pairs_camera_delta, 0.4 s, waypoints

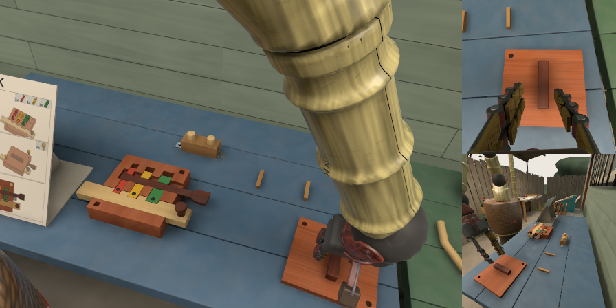R 199 183 662, 7 37 93, 95 25 -18, 49. Camera 1450, 7 -75 -66

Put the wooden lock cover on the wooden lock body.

position x=+7 y=+9 z=+0 rotation rx=+0.0 ry=+2.8 rz=+1.8
